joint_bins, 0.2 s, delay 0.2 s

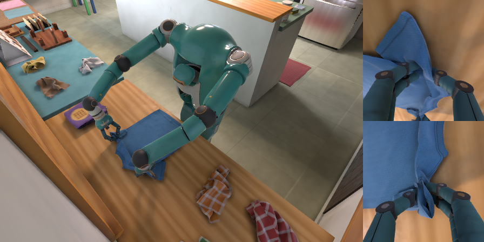R joints 70 31 -57 47 -88 81 -149, 557 -124 813, -15 36 -92, 98 -9 -19, 6, tips 0 -11 144, 12 11 146, -12 11 146. L joints 83 33 -91 41 -59 73 16, 562 156 813, -18 -28 -94, 98 -4 -17, 14, tips 0 17 146, 12 -15 147, -12 -15 147. Torso joints 486. Base. Camera 806 661 1761, -46 -48 -74, -72 70 0

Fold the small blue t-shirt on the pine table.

128 129 126 133 124 126 137 51 128 126 128 128 130 128 128 130 128 130 131 125 136 124 123 134 52 128 129 128 128 126 128 128 126 128 128 128 128 128
